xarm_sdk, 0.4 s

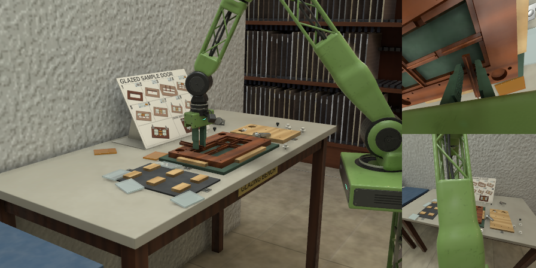R 693 10 22, 0 0 -100, 51 86 0, 26. Base. Camera 364 1616 497, 19 -95 -25, -98 -20 0
arm.set_servo_cartesian([693.0, 10.4, 22.2, -179.8, 0.0, 149.4])
arm.set_gripper_position(213)
base.move(0.0, 0.0, 0.0)

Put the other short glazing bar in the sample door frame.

arm.set_servo_cartesian([692.8, 10.3, 19.9, -179.9, 0.0, 149.6])
base.move(-0.1, -0.2, 0.0)
